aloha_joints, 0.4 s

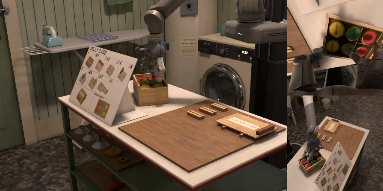R joints -46 55 -52 106 41 57 39, 585 54 131, 0 -2 -100, 3 -100 2, 51, tips 0 -38 175, 30 118 163, 0 36 178, -30 119 162. Torso joints 836. Base. Camera 1110 1615 610, -27 -91 -33, -95 29 -4
[-0.807, 0.963, -0.900, 1.847, 0.710, 0.993, 0.682, 0.34, 0.000, -0.038, 0.175, 0.030, 0.118, 0.163, 0.000, 0.036, 0.178, -0.030, 0.119, 0.162, 0.836, 0.000, 0.000, 0.000]

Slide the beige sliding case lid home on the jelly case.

[-0.823, 0.943, -0.916, 1.853, 0.682, 1.010, 0.694, 0.34, 0.000, -0.038, 0.175, 0.030, 0.125, 0.157, 0.000, 0.036, 0.178, -0.030, 0.125, 0.157, 0.836, 0.000, 0.000, 0.000]
